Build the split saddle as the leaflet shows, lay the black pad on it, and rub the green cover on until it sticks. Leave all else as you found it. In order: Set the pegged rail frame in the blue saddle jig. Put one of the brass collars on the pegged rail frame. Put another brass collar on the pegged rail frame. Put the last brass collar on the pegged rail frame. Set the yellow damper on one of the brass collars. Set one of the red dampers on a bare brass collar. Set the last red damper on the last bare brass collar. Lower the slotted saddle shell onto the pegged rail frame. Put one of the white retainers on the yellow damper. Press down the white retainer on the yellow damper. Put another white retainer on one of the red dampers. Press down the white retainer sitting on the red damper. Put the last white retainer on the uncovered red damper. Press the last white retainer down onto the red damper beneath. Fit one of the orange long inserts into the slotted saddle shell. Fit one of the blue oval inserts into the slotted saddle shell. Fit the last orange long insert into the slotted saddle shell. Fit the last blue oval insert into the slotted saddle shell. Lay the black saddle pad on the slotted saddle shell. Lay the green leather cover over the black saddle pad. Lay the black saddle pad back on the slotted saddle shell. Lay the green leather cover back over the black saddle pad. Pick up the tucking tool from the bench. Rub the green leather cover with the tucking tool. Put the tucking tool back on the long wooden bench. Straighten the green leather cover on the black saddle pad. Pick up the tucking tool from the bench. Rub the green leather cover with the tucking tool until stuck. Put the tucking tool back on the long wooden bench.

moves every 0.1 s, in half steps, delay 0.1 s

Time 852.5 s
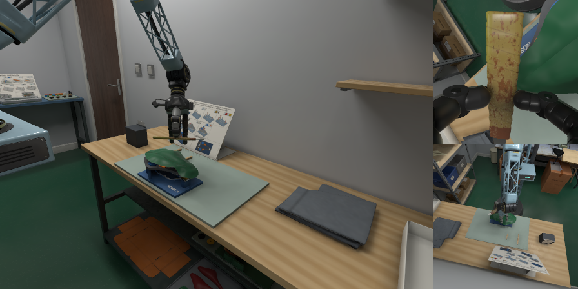C521 R466575458505585448491552585025t500470660i530627655m500519658r470621661e423428430

R544504468509486501500e516488463
R546504468511486502500
R546504468511486502500
R544506468511486502500
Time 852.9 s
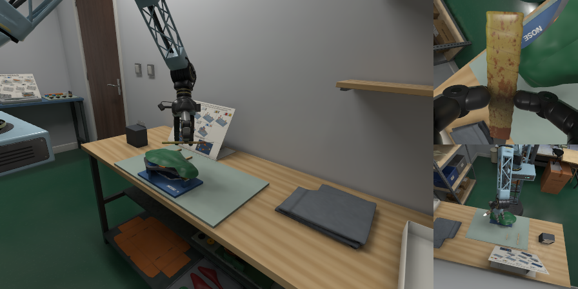C521 R476576452509589455481546587025t500470660i530627655m500519658r470621661e426425423

R545506470511486502500
R546508468511486502500
R545508467511486502500
R545510467510486504500
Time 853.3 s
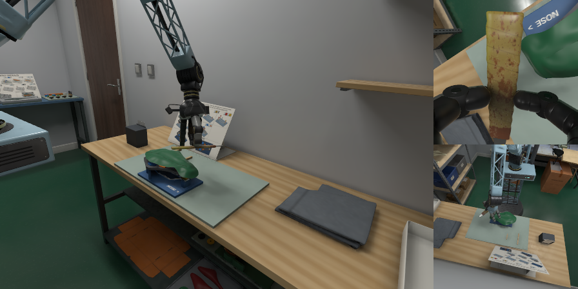C521 R486578445512592463471539587025t500470660i530627655m500519658r470621661e430424415

R545510470510486504500
R545512470510486504500
R544512468510486504500
R544512468510488504500
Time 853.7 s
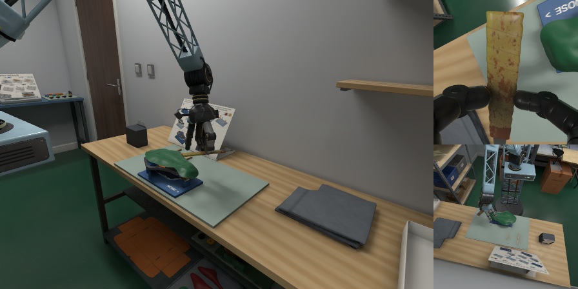C521 R496581438513595470461532586025t500470660i530627655m500519658r470621661e436425408

R545514470510488504500
R545516470510486504500
R544518468510486504500
R543518470510486504500
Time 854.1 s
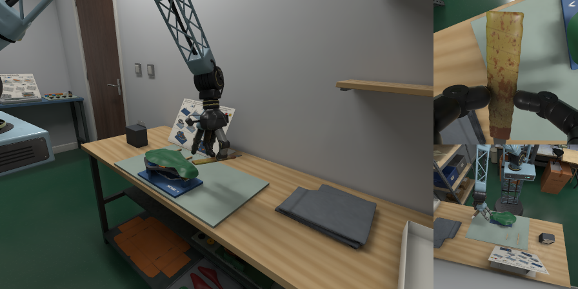C521 R506584432512597478451525584025t500470660i530627655m500519658r470621661e442428399

R543518470508486505500
R543522470508486505500
R542526472508486505500e541528443
R542526472508486505500e542530441
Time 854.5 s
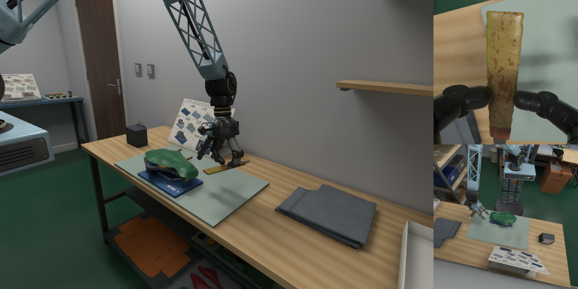C521 R515589425510598485442518579025t500470660i530627655m500519658r470621661e451433389

R540526471510486506500e539532446
R539528472510486506500e537534450
R537534476508488505500e538540451
R535536475507488507500e538544451
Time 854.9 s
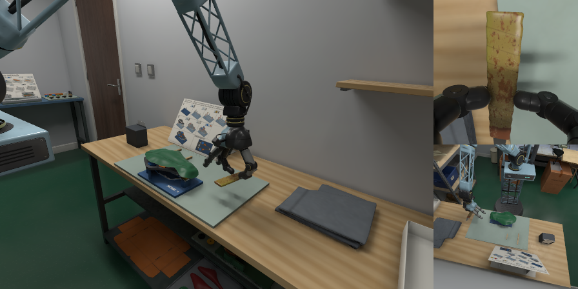C521 R523595420506600492433510573025t500470660i530627655m500519658r470621661e459441378

R534536476507486507500
R530540479508486505500
R527544484508486505500
R525546483507486507500
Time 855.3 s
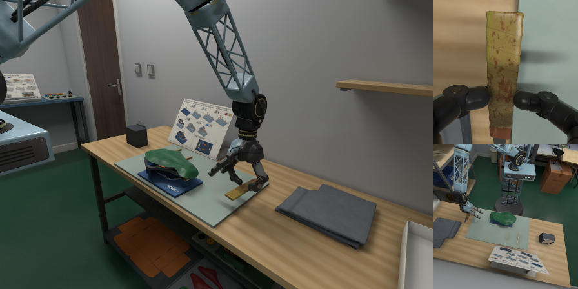C521 R530604415501600498425502566025t500470660i530627655m500519658r470621661e467452368

R525550483507486507500
R521564485506486509500
R515578491506484509500
R509570494504490505500
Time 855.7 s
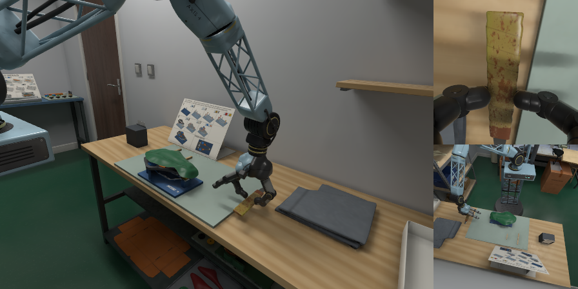C521 R535617412495600503418494558025t500470660i530627655m500519658r470621661e475467361

R504548498
R499520502501500498500
hold
hold
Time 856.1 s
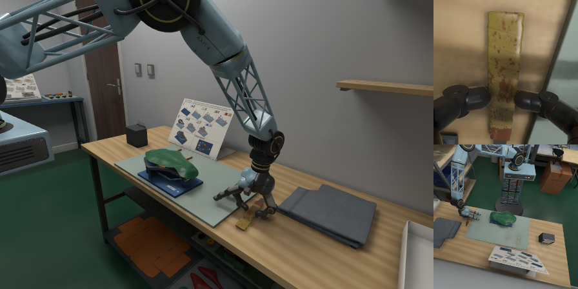C521 R536625411494600504417492555025t500471659i530627655m500519659r470621661e477472361

hold
R497506501t500503499m500495498r500502498
Rt500500501m500499500r500501500
Rt500499500m500501500
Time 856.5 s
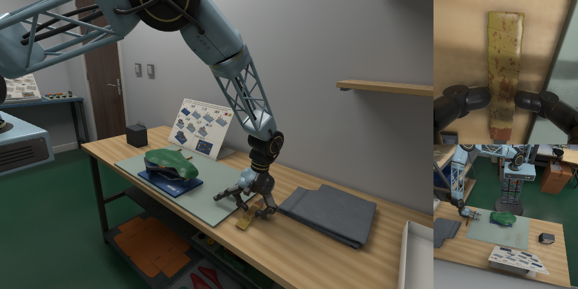C521 R536625411494600504417493555026t500471659i530627655m500520659r470620661e477472361

Rr500501499
Rt500498500m500501499
Rt500498500
R500498500t500494501m500505500r500499501
